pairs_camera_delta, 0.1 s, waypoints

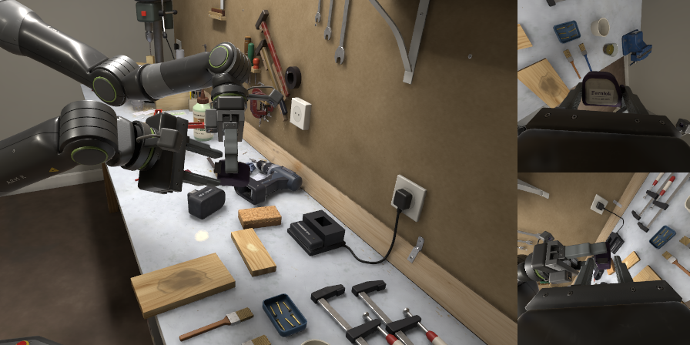R -77 -8 641, 67 21 71, -5 97 -23, 38. L -49 -2 682, 3 97 -23, 8 -23 -97, 72. Camera 608, 4 -89 -45

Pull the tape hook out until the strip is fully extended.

R: position x=+0 y=+0 z=+0 rotation rx=-0.1 ry=+0.1 rz=+0.0 grip=-38 | L: position x=+0 y=-1 z=+0 rotation rx=+0.1 ry=+0.6 rz=-0.3 grip=-5
